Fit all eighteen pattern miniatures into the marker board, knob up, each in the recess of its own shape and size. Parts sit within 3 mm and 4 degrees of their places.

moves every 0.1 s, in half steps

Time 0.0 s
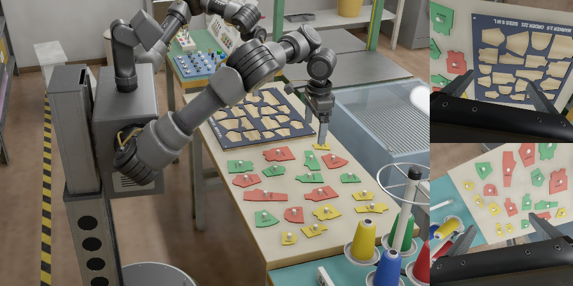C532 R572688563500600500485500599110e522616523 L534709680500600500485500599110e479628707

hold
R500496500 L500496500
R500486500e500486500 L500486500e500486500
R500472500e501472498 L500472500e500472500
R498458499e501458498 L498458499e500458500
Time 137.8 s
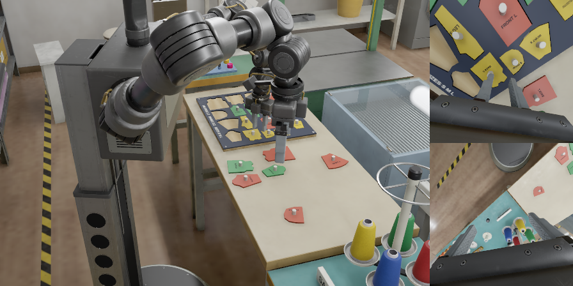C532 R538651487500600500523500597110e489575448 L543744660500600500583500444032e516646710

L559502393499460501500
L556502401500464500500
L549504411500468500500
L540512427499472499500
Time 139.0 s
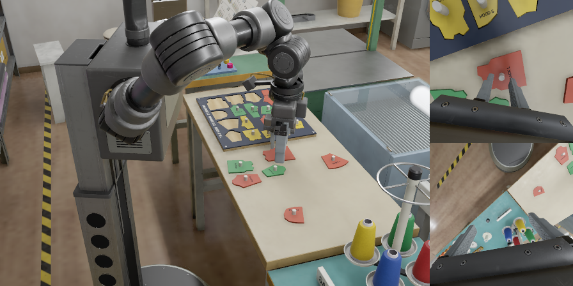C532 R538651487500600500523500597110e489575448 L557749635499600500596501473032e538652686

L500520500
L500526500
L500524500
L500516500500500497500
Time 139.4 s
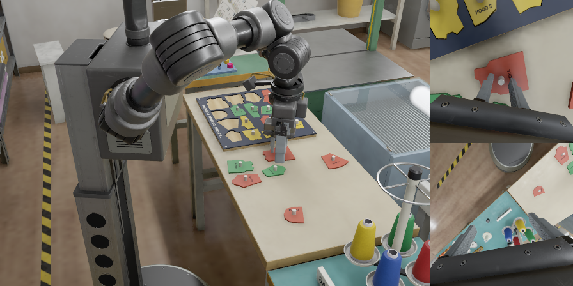C532 R538651487500600500523500597110e489575448 L557754635500600500596500473032e538654685

L500510500500500497468
hold
L500502500
hold
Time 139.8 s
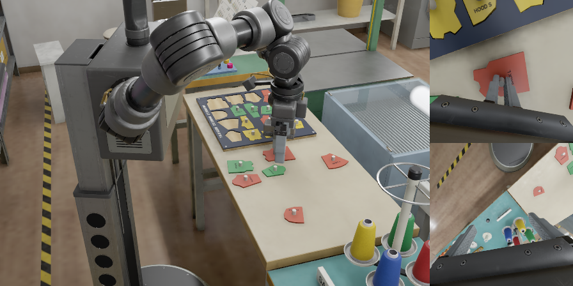C532 R538651487500600500523500597110e489575448 L557755635501600500596499473012e538655685

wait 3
L500492500
L499478501
L495458509500504500500
L486444523500512500500
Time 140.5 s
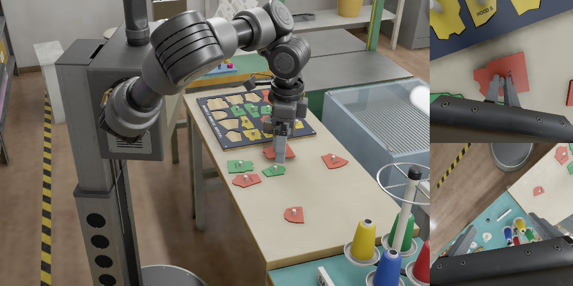C532 R538651487500600500523500597110e489575448 L557751636501600500596499472012e537653686

L470448552500524500500
L455462579501534501500
L445482592501538501500
L444494596500540500500
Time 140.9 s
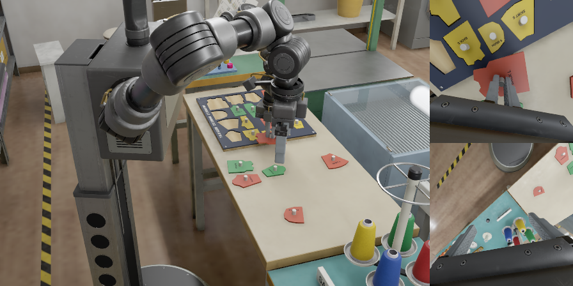C532 R538651487500600500523500597110e489575448 L549743649501600500588500453012e528647699

L444498596500542500500e415488577
L445500594500542500500e411484572
L445500594500542500500
L444500596501542501500
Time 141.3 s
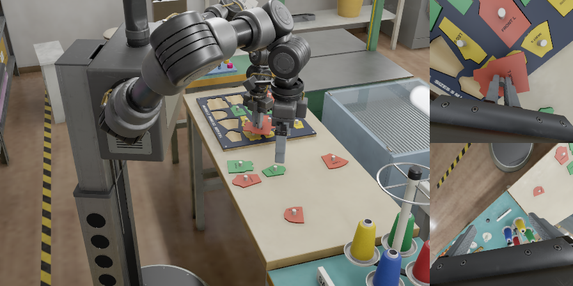C532 R538651487500600500522500597110e488576448 L538743668501600500572499430012e510645714

L445498594501542501500
L445500594500542500500
L444500596500542500500
L445500594500542500500
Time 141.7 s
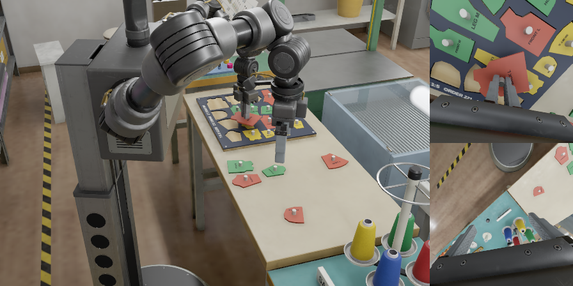C532 R538651487500600500522500597110e488576448 L527743687500600499549499413012e488644724

L445498594501542501500
L445498594500542500500
L445500594500542500500
L445500594501542499500
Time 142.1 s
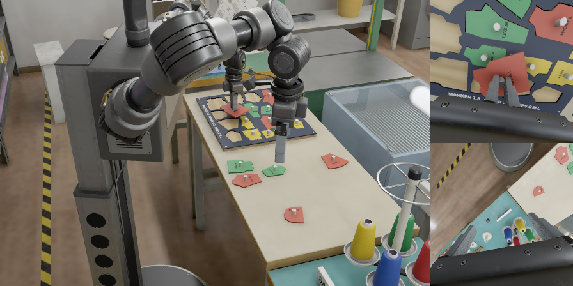C532 R538651487500600500523500597110e488576448 L518743704500600499526499403012e468643728

L445500594501542499500
L447500593500542500500
L451502586501540501500
Re501500499 L458506576501534501500e458500498
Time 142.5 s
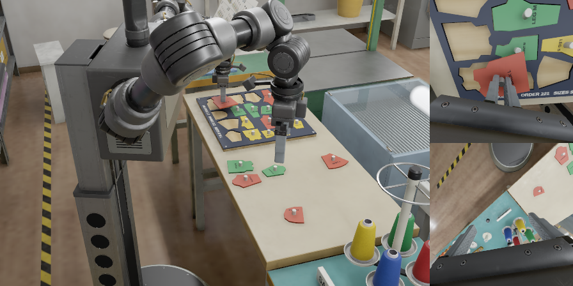C532 R538651487500600500523500597110e488576448 L507743722500600499497499400012e454642728

L466514559501526499500
L474520544500520500500
L485520527500514500500
L493516513
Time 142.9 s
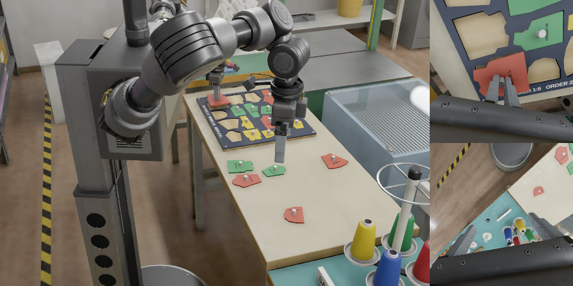C532 R538651487500600500523500597110e489576448 L500747734500600499479499402012e451642728

L499510504
L500506500
hold
hold
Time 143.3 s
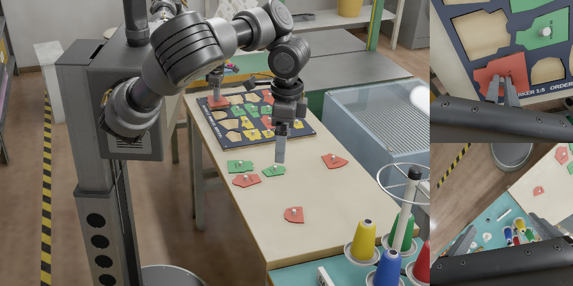C532 R538651487500600500523500597110e489576448 L500748735500600500478500402012e451642728

hold
L499506499
L499512499500502500500
L499514499
L500512500
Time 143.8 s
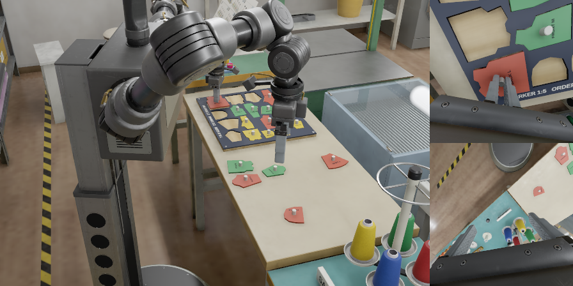C532 R538651487500600500523500597110e489576448 L500750734500600500478500403012e452642728

L500510500
L500510500
hold
L500502500
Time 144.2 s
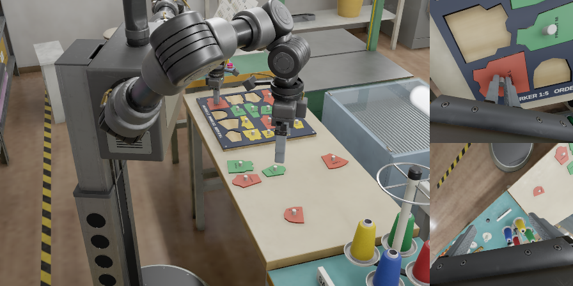C532 R538651487500600500522500597110e489576448 L500752734500600500478500403012e454643728

hold
hold
L500502500500500500520
hold
hold
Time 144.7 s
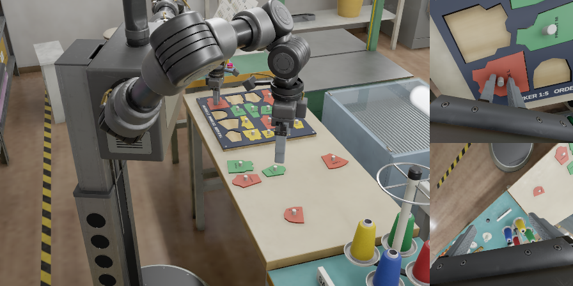C532 R538651487500600500523500597110e489576448 L500752734500600500478500403031e454643728

hold
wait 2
L501496501
L501486501
L505474491500496500500
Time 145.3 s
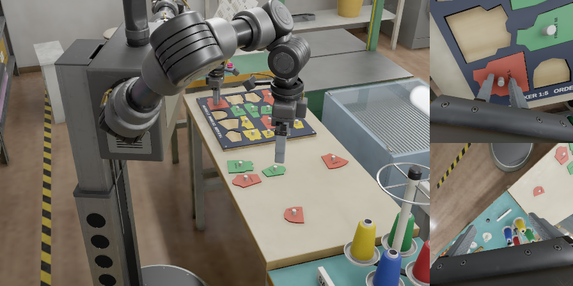C532 R538651487500600500523500597110e489576448 L500751735500600500478500403032e453642728

L515462476500490500500
L532462450500482500500
L547476423500474500500
L555490406500466500500
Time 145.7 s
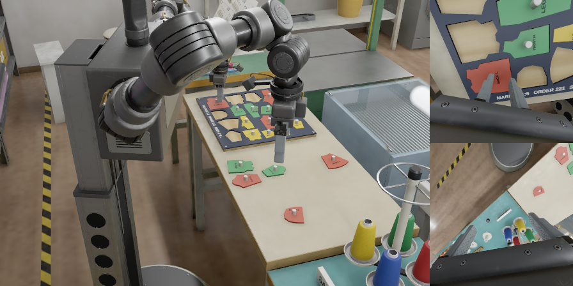C532 R538651487500600500523500597110e489576448 L505745726500600500489500401032e454642728

L556498398500464500500
L552500397500462500500
L546500394500462500500
L543500392500462500500
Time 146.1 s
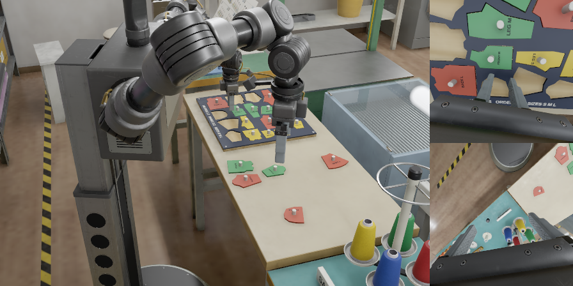C532 R538651487500600500523500597110e489576448 L515744708500600500511500401032e469643728

L539500390499460501500
L533500390499460501500e601506478
L529500389500460500500e607504470
L525498388500460500500e614500460
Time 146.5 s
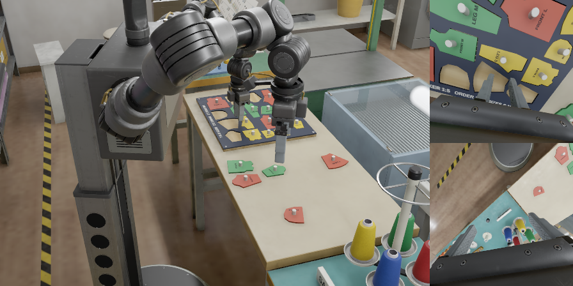C532 R538651487500600500523500597110e489575448 L523744684500600500540500408032e489645723

L519498385500460500500e612506455
L513498385499462499500e612508441
L508500385500462500500e612514436
L502500385499460501500e610516423
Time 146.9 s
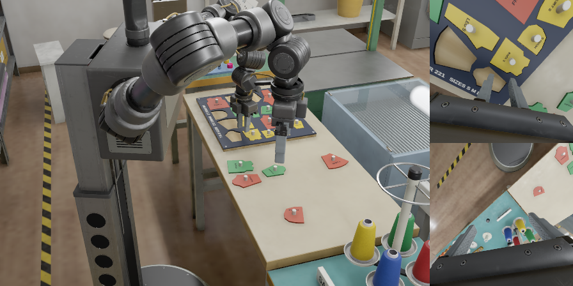C532 R538651487500600500523500597110e489576448 L526744664500600500560500420032e512646712

L498500384499460501500e609518410
L495500384500462500500e608516399
L491500386500462500500e602514382
L484502390500464500500
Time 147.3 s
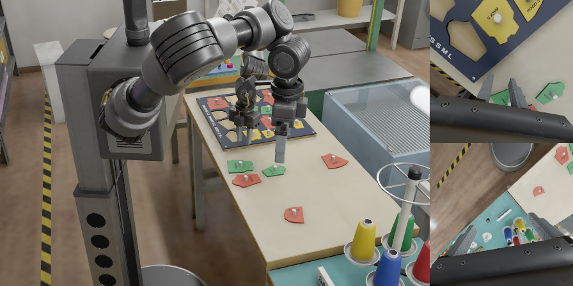C532 R538651487500600500522500597110e489576448 L525744638500600500581500441032e534650692

L484502398500466500500
L484508413500472500500
L485514432500478500500
L488520455499484501500
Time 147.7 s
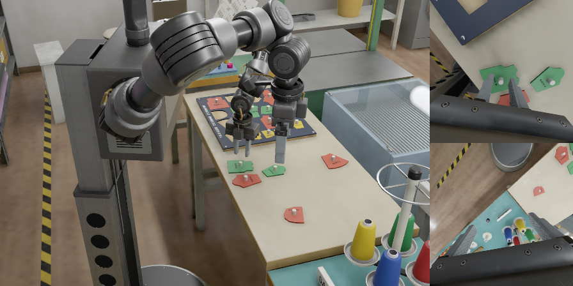C532 R538651486500600500523500597110e489576448 L522746620500600501591500458032e546654670

L494520477
L498514493499496499500
L499506499
hold
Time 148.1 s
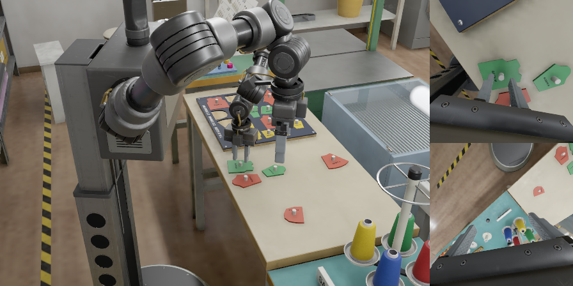C532 R538651487500600500522500597110e489576448 L521749617500600500592500462032e547657666

hold
L500512500
L500522500
L500526503
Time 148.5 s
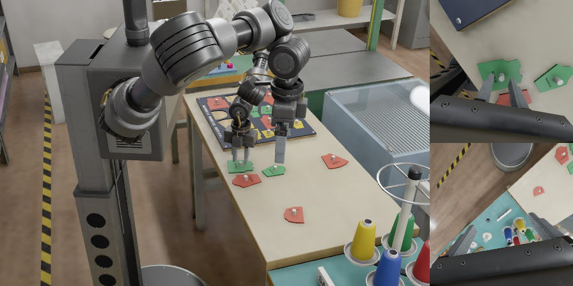C532 R538651486500600500523500597110e489576448 L521750617500600500592500462032e546659667

L501524501
L500516500
L500510500500500500468
hold
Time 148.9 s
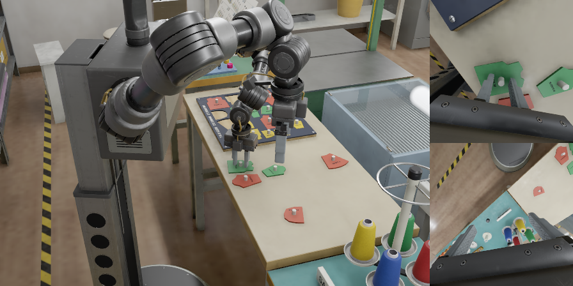C532 R538651487500600500523500597110e489576448 L521754617500600500592500462026e545661667

L500502500
hold
hold
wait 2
L500492500
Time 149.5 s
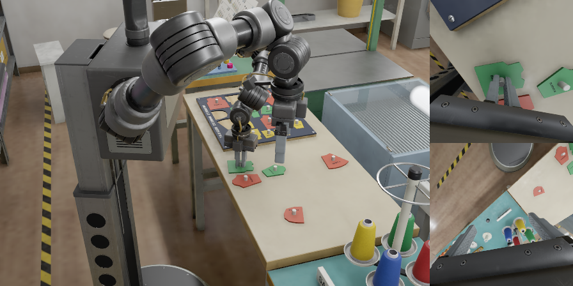C532 R538651487500600500523500597110e489576448 L521755617500600500592500462012e545662667

L499480501
L502460510500502500500
L506448523500508500500
L514448552500518500500e481444563
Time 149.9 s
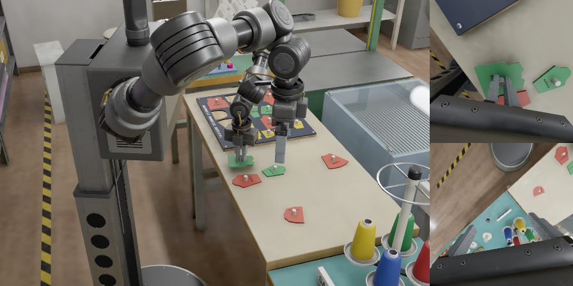C532 R538651487500600500523500597110e489576448 L522748619500600500592500460012e546656669

L520460583500526500500e455450601
L522478604500530500500e430466627
L521492611500532500500e415478629
L519500613500534500500e406484615
